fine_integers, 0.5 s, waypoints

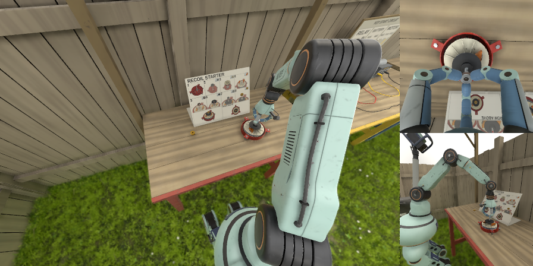R 436 -305 899, 1 0 -100, 48 88 0, 18, tips 0 -18 132, 15 8 132, -14 8 132. Base. Camera 44 187 1492, 56 -19 -81, -32 -95 0
43563,-30487,89863,7712,30379,47,1758,0,-1771,13217,1479,827,13219,-1370,768,13234,0,0,0

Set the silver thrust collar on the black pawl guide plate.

43618,-30440,89542,7721,30336,54,252,0,-1652,13166,1244,714,13062,-1073,682,13043,2,-1,0
